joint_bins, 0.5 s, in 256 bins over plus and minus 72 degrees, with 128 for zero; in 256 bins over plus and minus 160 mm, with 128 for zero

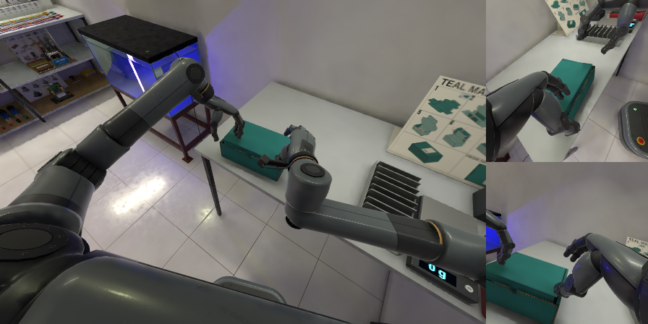R joints 42 49 -73 131 -15 -84 115, 516 -15 968, 51 31 -80, 86 -29 43, 60, tips 17 8 123, 27 85 125, 6 85 125, -16 85 121. L joints 37 50 -24 101 87 -85 -7, 552 172 935, -35 -9 -93, -58 80 14, 60, tips 17 -8 123, 27 -85 125, 6 -85 125, -16 -87 121. Torso joints 632. Base. Camera 123 17 1379, 59 14 -79, 23 -97 0

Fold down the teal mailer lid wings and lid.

124 144 135 135 154 145 117 126 128 137 128 127 123 128 128 124 128 128 123 128 113 134 141 130 125 145 130 129 128 120 128 128 132 128 128 131 128 128 132 128 128 128 128 128
